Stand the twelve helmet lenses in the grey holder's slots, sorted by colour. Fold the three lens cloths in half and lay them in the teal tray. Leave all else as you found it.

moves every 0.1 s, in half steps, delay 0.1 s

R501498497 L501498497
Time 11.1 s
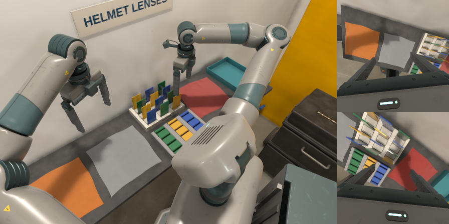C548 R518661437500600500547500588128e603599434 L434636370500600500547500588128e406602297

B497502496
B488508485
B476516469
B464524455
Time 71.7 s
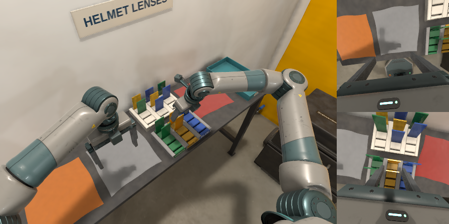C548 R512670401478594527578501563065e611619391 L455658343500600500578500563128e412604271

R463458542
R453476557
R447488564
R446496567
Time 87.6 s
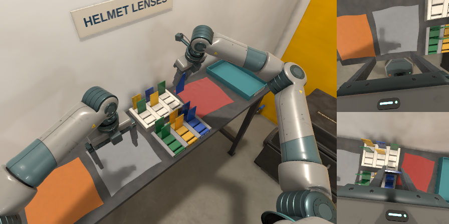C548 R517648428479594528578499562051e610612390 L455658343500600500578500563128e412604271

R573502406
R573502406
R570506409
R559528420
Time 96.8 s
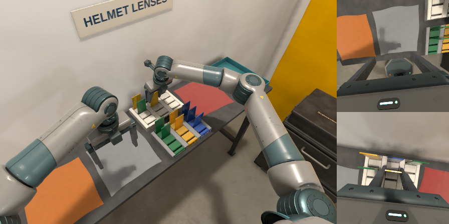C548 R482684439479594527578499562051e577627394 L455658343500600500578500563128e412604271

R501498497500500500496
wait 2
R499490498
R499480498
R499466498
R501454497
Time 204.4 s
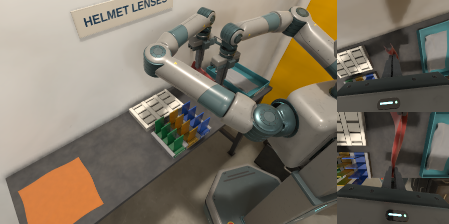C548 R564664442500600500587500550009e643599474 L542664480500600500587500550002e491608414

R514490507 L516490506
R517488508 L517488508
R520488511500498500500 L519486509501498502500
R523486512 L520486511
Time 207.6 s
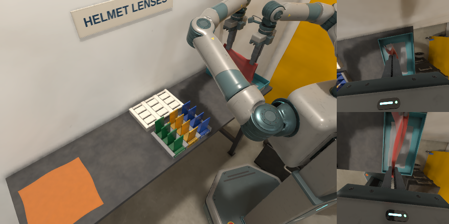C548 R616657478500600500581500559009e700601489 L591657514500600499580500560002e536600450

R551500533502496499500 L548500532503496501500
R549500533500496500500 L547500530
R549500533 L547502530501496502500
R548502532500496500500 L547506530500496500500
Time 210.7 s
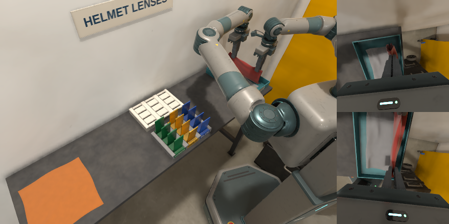C548 R632678489508600506578490562009e711614490 L605678524508600506578490562002e543613456

R498498496
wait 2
R496500495501500497500 L498502494501500497500
R492504492503500497500 L494506492503500497500
R489510489504500494500 L488510488504500494500
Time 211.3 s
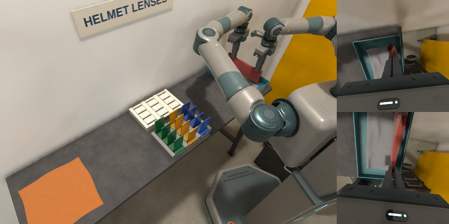C548 R632679489509599507578489561009e710614490 L605679523508599507578489562002e542614455

R486512487506500493500 L486512487506500493500
R483514486506500493500 L485514485505500491500
R483516486508500492500 L484516483505500491500e458512483
R482520484508500492500 L481518482507500491500
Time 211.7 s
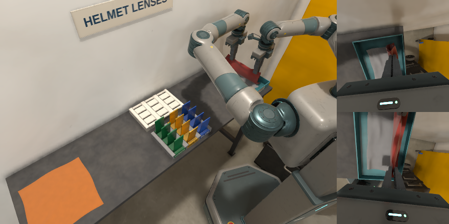C548 R629681487512599510578484561009e705614491 L602681521512599510577484561002e535616453

R480522483509500490500 L479520481509500490500
R476522480509500490500 L478522479509500490500
R475524478510500487500e435500501 L477524477508500488500
R475524478510500487500e435496500 L476524475508500488500
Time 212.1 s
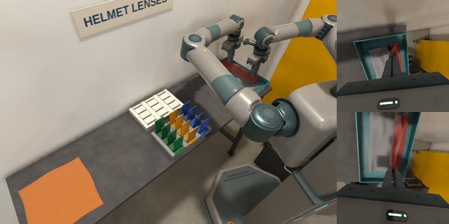C548 R625685484519597515576476560009e696615491 L599685518518597514576477561002e526618449

R475524476510500487500e430480495 L475524476510502487500
R475524476509500490500e433472492 L475524476510502487500
R475524476509500490500e435476491 L475524476508500488500
R475520478508500492500e438494492 L475522478506500489500
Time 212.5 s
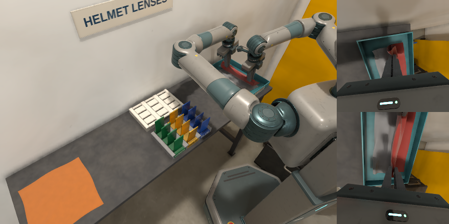C548 R621690481525595520574468558009e684611490 L594690514525595519575468559002e516623443

R476520480508500492500 L478520479507500491500
R479518481508500492500 L479518481507500491500
R481516480506500493500 L481516480508500492500
R483514481506500493500 L483512481506500493500
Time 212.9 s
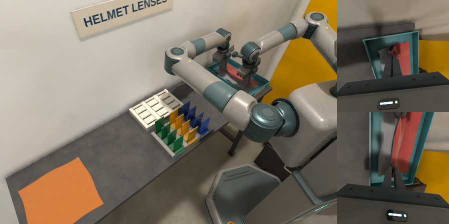C548 R617693478530592524573462557009e675611489 L590693511530593523573462557002e508627437

R485512485504500494500 L487512484506500493500
R488510488504500494500e464500492 L488510488
R489508489e467490490 L489508489503500497500
hold
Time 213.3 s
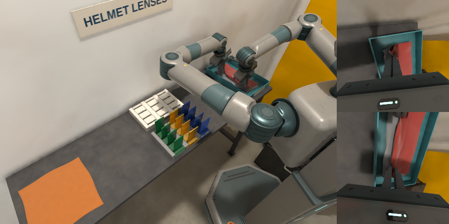C548 R614695476533591526571458556009e668611488 L588695509533591525571458556002e504630434

R498502494502500499500 L498500494502500499500
hold
hold
hold
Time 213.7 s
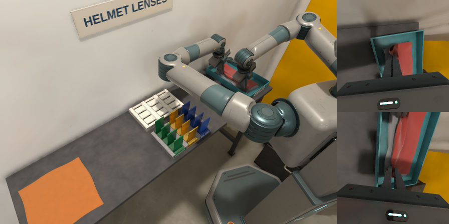C548 R614696475534590527571457556009e667610487 L587696509533591526571458556002e503630433

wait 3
R504498500 L504498500
hold
hold
R504498498
hold
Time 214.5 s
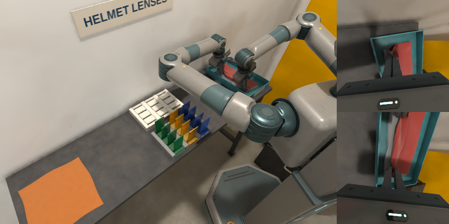C548 R614696475534590527571457556009e667610487 L587696509533591526571458556002e503630433

hold
R504498498500500500519 L501498497500500500526
hold
hold
L504498498
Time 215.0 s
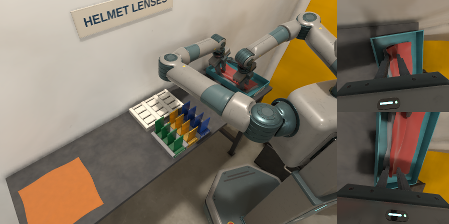C548 R614696475534590527571457556028e667610487 L588696509533591526571458556028e503630433

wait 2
R499492498 L501492497
R498486496499500503500 L498486496
R498476494497500503500 L498476494499500503500
R497470493 L496470495497500503500
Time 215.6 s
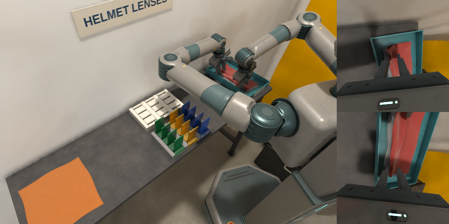C548 R614694475533591526571458556028e668609487 L587694509533591526571458556028e503629433

R495464493497498503500 L498464494495500504500
R495460493496498506500 L496458495495500504500
R495454493494500507500 L495452493496500506500
R497448493493500509507 L495448493495500509506
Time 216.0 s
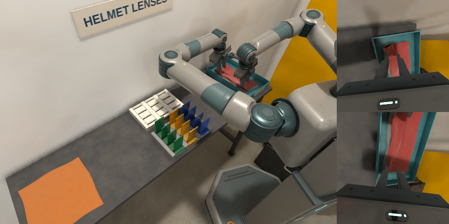C548 R613688474530592524572461558028e669606487 L586688508531592524572461557028e504625433

R497442493488502514500 L497442493489500515500
R496438491484500520512 L495438493485500522505
R495436493482500523500 L496434495482502523500
R495434493482500525504 L498434494482502523504
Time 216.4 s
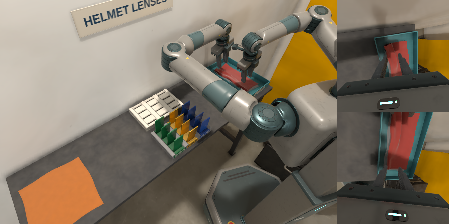C548 R612678473521596517575473560040e677602488 L585678507522596517576472559039e509616437

R495436493483502522500 L497436493483502522500
R497440493484502520503 L495438493485500522503
R497446493486502517500e544490501 L495444493486500519500
R498450494487500516500 L496450495487500516500
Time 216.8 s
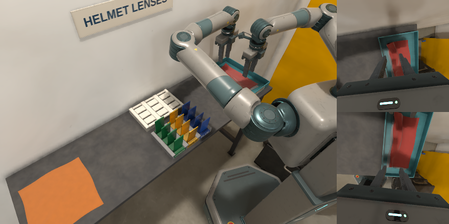C548 R611668472509599507578488561047e686600488 L584668506510599508578487561046e517607441

R498456494490500513500 L498458496489500515500e545462518
R498462494492500512503 L498462496490500513504
R498470494493500509500 L498468496491500510500
R498476496492500508500 L498474496494500507500
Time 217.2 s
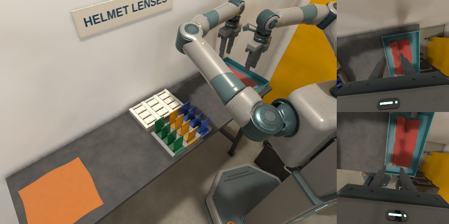C548 R610661471502600502579497561050e691599488 L584662506503600502579497561050e523601444

R498484496495500504500 L498484496
hold
R501496497 L499496498499500503500
hold
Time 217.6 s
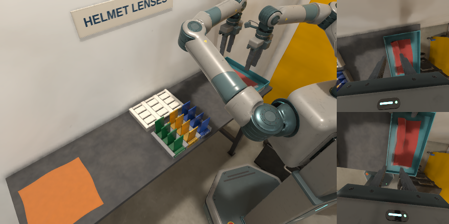C548 R610660471500600500579500561050e692599488 L583660506501600500579499561050e525600444

hold
hold
B500501500
B498504500
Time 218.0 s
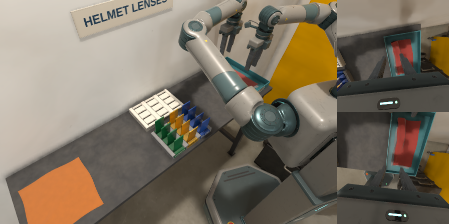C548 R610660471500600500579500561050e692599488 L583660506500600500579500561050e525600444

B496508500
B494513500
B492517500
B489522500
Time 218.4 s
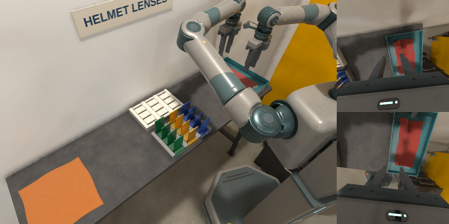C548 R606660468500600500579500561050e689599485 L580660503500600500579500561050e521600441

B487526500
B485530500
B484534500
B482539500
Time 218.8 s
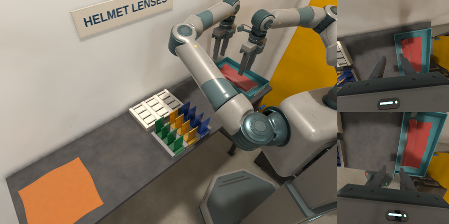C548 R596660459500600500579500561050e678599476 L570660494500600500579500561050e511600432

B480542500
B478546500
B476549500
B474553500
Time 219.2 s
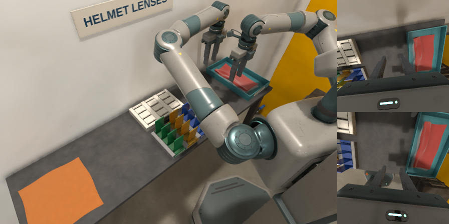C548 R580660447500600500579500561050e663599463 L554660481500600500579500561050e495600419

B473555500
B472558500
B471561500
B470563500
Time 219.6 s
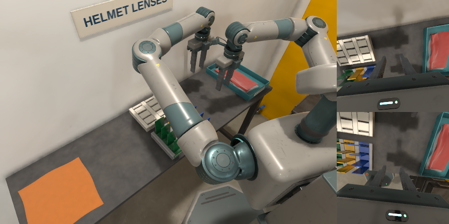C548 R560660430500600500579500561050e643599446 L534660464500600500579500561050e476600403

B469565500
B467567500
B466569500
B466570500
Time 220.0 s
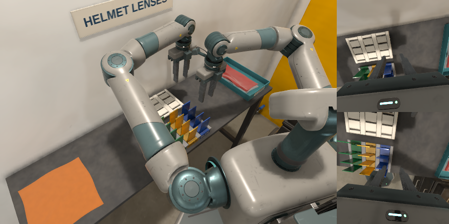C548 R537660410500600500579500561050e620599427 L511660445500600500579500561050e452600383

B466571500
B466572500
B466572500
B465573500
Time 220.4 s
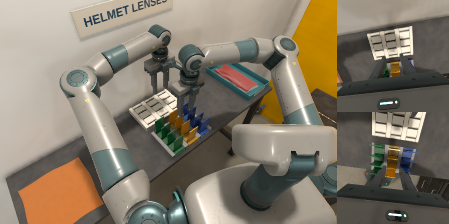C548 R512660390500600500579500561050e595599406 L485660424500600500579500561050e427600363

B465572500
R501498497 B465572500
B466571500
B466571500
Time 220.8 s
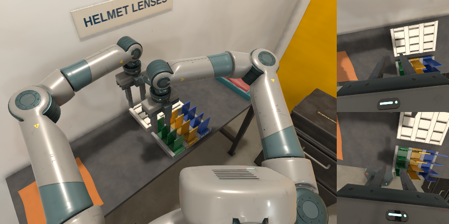C548 R487660368500600500579500561050e570599385 L460660403500600500579500561050e402600342

B467569500
B467567500
B468565500
B469564500
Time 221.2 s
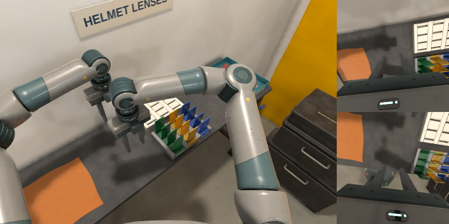C548 R463660349500600500579500561050e546599365 L437660383500600500579500561050e379600322

B471561500
B472559500
B473556501
L504498498 B474553500
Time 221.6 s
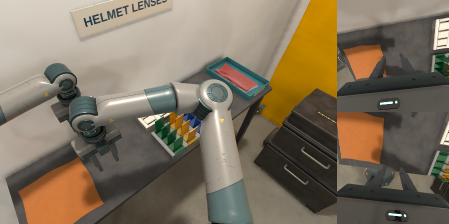C548 R442660332500600500579500561050e525599348 L416660366500600500579500561050e358600305

B476549500
B478546500
B480543500
B481539500
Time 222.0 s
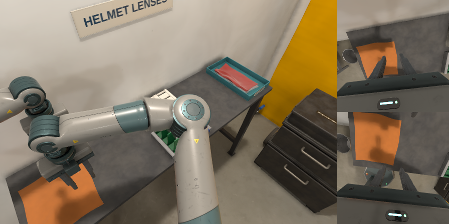C548 R426660318500600500579500561050e509599335 L399660352500600500579500561050e342600291

B483535500
B485531500
B487527500
B489522500
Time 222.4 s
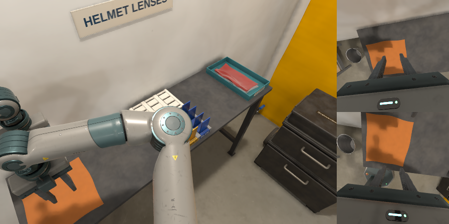C548 R415660308500600500579500561050e498599325 L388660343500600500579500561050e330600282

B492518500
B494513500
B496509500
B497504500
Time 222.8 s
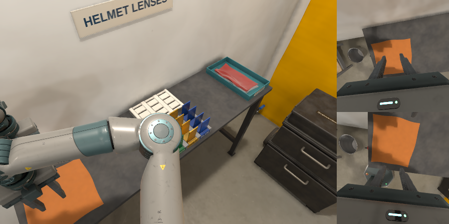C548 R410660304500600500579500561050e492599321 L383660339500600500579500561050e325600277

hold
hold
hold
hold
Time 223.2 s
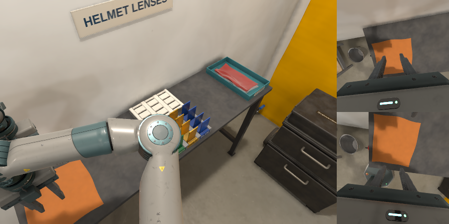C548 R410660304500600500579500561050e492599321 L383660339500600500579500561050e325600277

hold
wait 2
R501506497 L501506497
R499514498 L501514497
R499526498500502500500 L500526500500502500500
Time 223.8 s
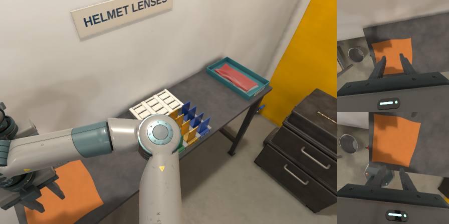C548 R410660304500600500579500561050e492600321 L383660339500600500579500561050e325600277

R497534499 L500534500
R497544497 L498544501
R497552497500502500500 L500552500500502500500
R497562497500504500500 L500560500500504500500
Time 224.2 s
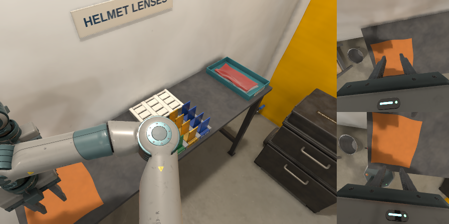C548 R409666304500600500580500561050e492604322 L383666339500600500580500560050e324604278

R495570498 L500568500
R495576498501504502500 L498576501502504499500
R493582499501504502500e493550509 L498580501502504499500
R495582498501506502500e492550508 L496582502502506499500
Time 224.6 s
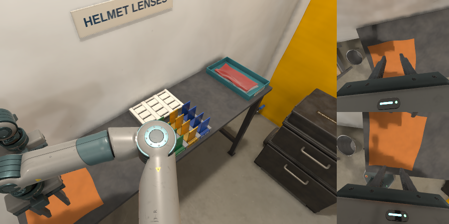C548 R408678304500600500581500559050e490612324 L383678339500600500581500559050e323611279

R494578496e494544507 L500578500
R495570498500504500500e492546506 L501570502500504500500
R495562498500504500500 L501562502500504500500
R496552500 L500552500
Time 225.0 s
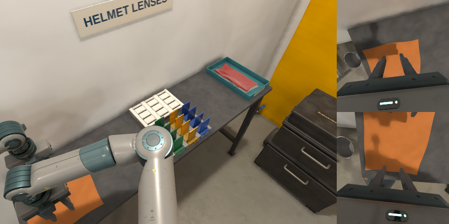C548 R407691304500600500582500557050e489619325 L382691340500600500583500556050e323619280

R497546499 L500544500
R497534499501502502500 L500534500
R498526496 L500526500500502500500
R501516497 L501516497
